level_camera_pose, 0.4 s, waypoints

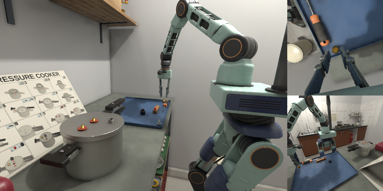R 162 252 1126, 0 100 -1, -94 0 35, 32. Base. Camera 1124, 0 23 97, 100 -2 0
R540563531500600499406500535032 B500500500

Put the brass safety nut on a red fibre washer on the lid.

R541574533500600500406500535032
